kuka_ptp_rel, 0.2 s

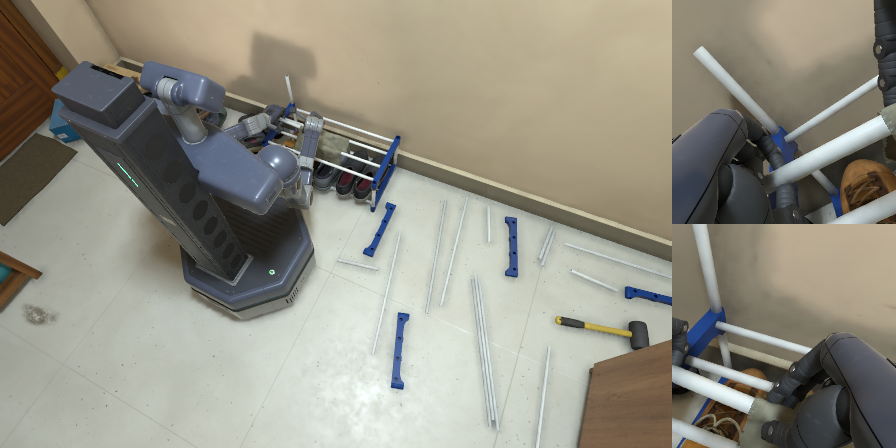R joints -20 27 2 69 14 -51 22, 584 43 260, -1 50 -87, 100 2 1, 14, tips 14 24 126, 22 54 127, 4 53 126, -13 50 122, -27 49 110. L joints 55 30 -90 85 -18 -41 60, 583 168 245, 39 0 -92, -92 -6 -39, 2, tips 17 -34 106, 19 -57 107, 6 -45 63, -10 -43 56, -22 -42 51. Torso joints 41. Base. Camera -406 -697 1586, 40 26 -88, 46 -89 -5

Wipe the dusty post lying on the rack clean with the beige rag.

R: PTP_REL {A1 -0.19, A2 0.06, A3 -0.04, A4 -0.17, A5 -0.16, A6 0.17, A7 0.26}
R: GRIP(0.4)
L: PTP_REL {A1 3.43, A2 0.81, A3 -1.41, A4 0.29, A5 1.96, A6 1.86, A7 -1.73}
L: GRIP(0.0)
